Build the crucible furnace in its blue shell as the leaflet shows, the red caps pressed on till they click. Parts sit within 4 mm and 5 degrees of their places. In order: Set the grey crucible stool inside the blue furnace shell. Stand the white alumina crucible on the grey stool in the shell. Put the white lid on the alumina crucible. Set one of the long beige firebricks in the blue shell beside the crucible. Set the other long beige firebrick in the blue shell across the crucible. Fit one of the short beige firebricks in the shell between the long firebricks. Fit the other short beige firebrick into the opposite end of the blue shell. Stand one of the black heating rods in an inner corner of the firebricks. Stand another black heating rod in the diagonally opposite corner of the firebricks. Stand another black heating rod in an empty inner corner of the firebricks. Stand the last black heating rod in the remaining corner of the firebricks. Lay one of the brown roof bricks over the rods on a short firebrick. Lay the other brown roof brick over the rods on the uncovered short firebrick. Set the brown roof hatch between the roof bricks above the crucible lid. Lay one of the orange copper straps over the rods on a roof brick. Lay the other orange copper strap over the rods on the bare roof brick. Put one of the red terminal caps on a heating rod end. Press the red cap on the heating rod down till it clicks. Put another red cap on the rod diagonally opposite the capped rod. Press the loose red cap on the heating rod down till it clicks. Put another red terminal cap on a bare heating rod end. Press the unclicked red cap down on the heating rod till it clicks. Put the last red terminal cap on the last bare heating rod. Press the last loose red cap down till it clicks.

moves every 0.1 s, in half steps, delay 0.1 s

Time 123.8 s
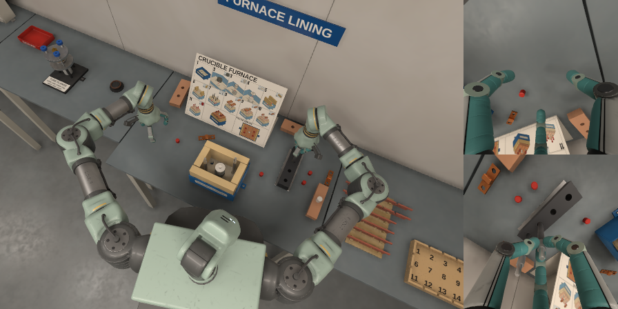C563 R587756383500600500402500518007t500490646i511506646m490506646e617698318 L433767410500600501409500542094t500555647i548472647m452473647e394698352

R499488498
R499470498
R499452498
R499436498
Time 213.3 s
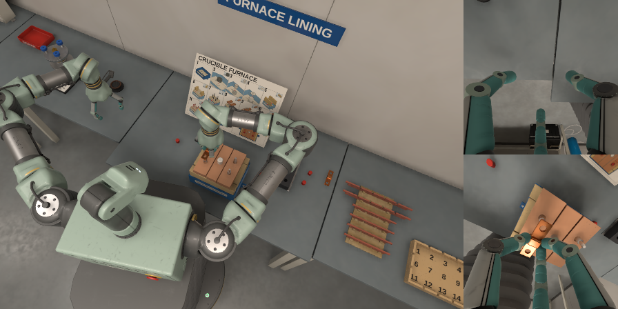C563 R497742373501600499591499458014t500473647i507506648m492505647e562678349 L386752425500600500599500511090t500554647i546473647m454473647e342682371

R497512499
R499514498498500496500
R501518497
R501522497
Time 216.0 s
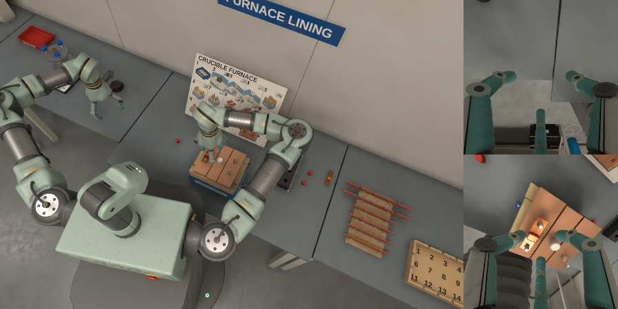C563 R498744373506600497590494456056t500464647i531518647m469518647e561678350 L386752425500600500599500511090t500554647i546473647m454473647e342682371

R608476495501550502500
R607486496501550502500
R602490496500552500500
R598494496500552500500
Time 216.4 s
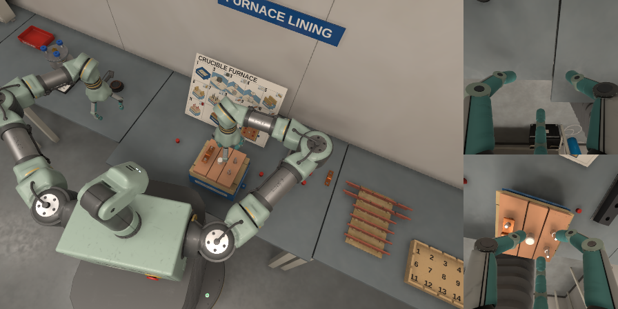C563 R514739373503600496576495435056t500464647i531518647m469518647e572676339 L386752425500600500599500511090t500554647i546473647m454473647e342682371

R593494495502552499500
R589496495502550499500
R586496494502550499500
R584498495500552500500
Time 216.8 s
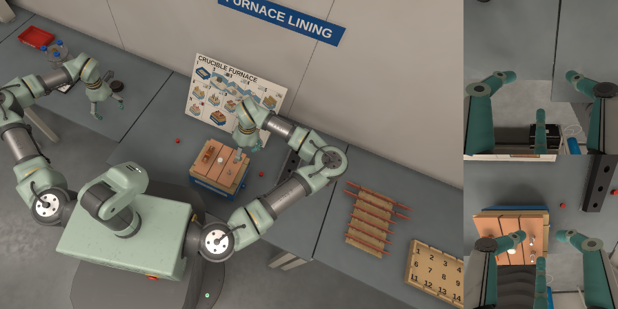C563 R529739372502600496555495416056t500464647i531518647m469518647e581678328 L386752425500600500599500511090t500554647i546473647m454473647e342682371

R582498496500552500500
R581498497500552500500
R578498496502552499500
R578498496502552499500
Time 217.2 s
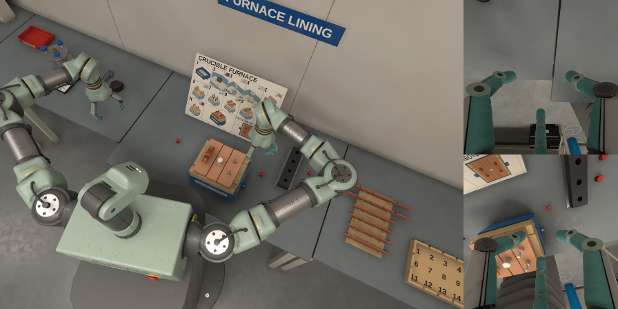C563 R543739372501600495529496404056t500464647i531518647m469518647e586679319 L386752425500600500599500511090t500554647i546473647m454473647e342682371

R575498495502550499500
R575498495500550500500
R573498496500550500500
R573498496501552497500
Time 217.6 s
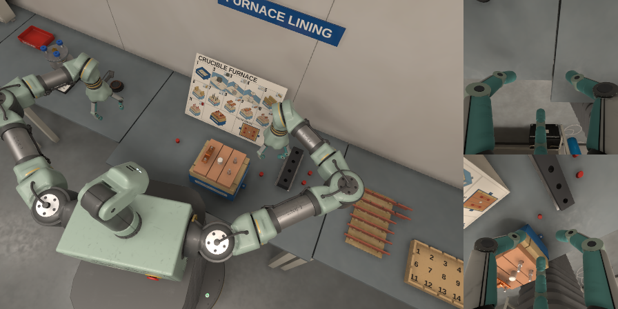C563 R555739372499600496501496400056t500464647i531518647m469518647e589681312 L386752425500600500599500511090t500554647i546473647m454473647e342682371

R573498496501552497500
R573498496501552497500
R573498496502552499500
R572496497502552499500
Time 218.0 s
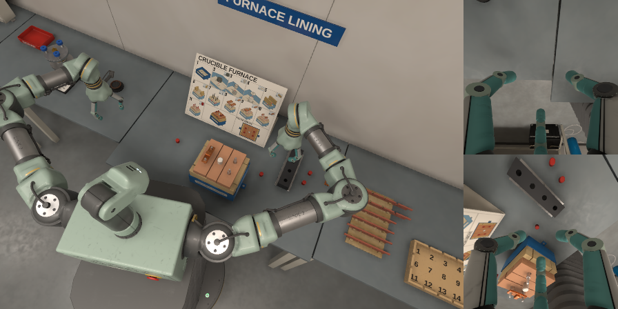C563 R567739371499600497473496404056t500464647i531518647m469518647e591682307 L386752425500600500599500511090t500554647i546473647m454473647e342682371

R572496497502550499500
R572496497502550499500
R573498496500550500500
R572498497500552500500
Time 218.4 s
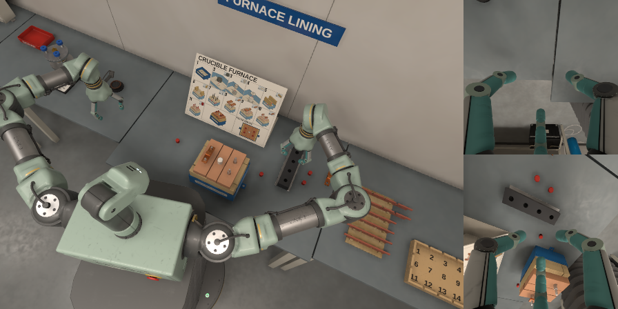C563 R579739371498600498447497415056t500464647i531518647m469518647e593684303 L386752425500600500599500511090t500554647i546473647m454473647e342682371

R573498496499552498500
R573498496501552497500
R573500496501552497500
R573504496501550497500
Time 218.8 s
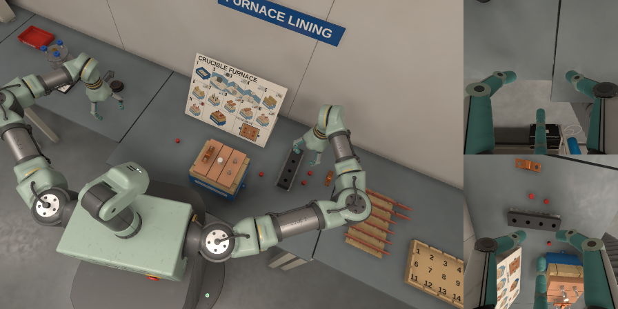C563 R590739371498600498425497434056t500464647i531518647m469518647e593684301 L386752425500600500599500511090t500554647i546473647m454473647e342682371

R573510496501550497500
R573516496501550497500
R572522497501552497500
R569530496501552497500
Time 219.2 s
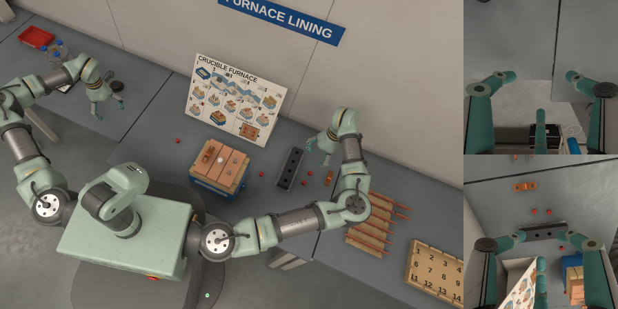C563 R602740371498600499410498457056t500464647i531518647m469518647e593686301 L386752425500600500599500511090t500554647i546473647m454473647e342682371

R567538497502552499500
R564548496502552499500
R560556496499552498500
R553566495499552498500
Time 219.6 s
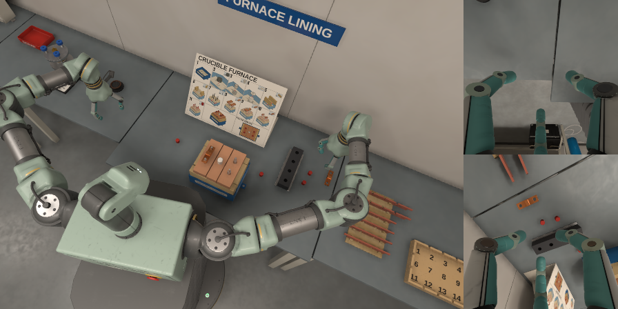C563 R614746370498600500401498485056t500464647i531518647m469518647e593688303 L387752425500600500599500511090t500554647i546473647m454473647e342682371

R545574496499550498500
R537584498501550497500
R530592497501550497500
R521598497501550497500
